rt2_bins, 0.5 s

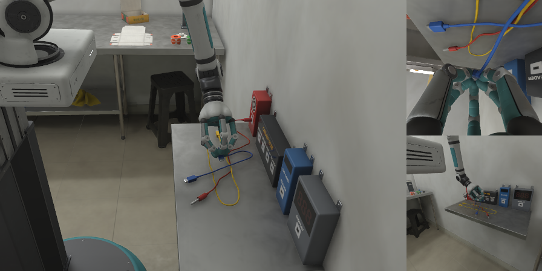R 527 6 902, 11 -74 -66, 75 -38 54, 7, tips 0 -16 146, 17 4 144, 6 9 142, -5 6 141, -6 -5 141. Camera 398 -819 1511, 8 83 -55, 100 -6 4

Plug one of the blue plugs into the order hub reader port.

0 157 123 128 127 134 200 255 128 128 128 128 127 128 128 128 128 128 128 128 128 128 128
